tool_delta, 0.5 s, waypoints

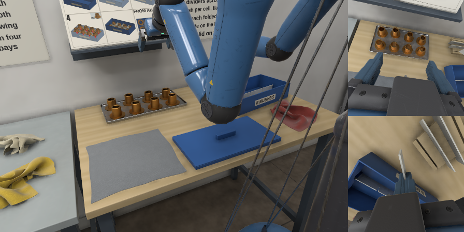R 228 376 1164, 0 100 0, 14 0 99, 2. L -76 162 856, -28 67 69, 93 0 38, 94. Base. Camera 500, -2 47 88, 100 5 0

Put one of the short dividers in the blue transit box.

R461435499501500569498 L500500500 B500500500
